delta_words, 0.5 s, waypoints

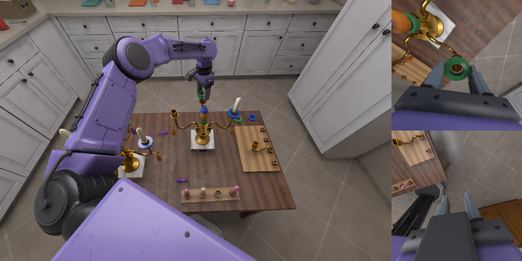R 541 340 170, 0 100 0, 100 0 -10, 35. L 36 501 582, 0 100 -3, -51 3 86, 54. Base. Head 29 54. Camera 746, 0 81 58, 100 0 0

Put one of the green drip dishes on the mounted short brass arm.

R right 0 L left 1 down 15 near 1 close 9 B500500500 E499500
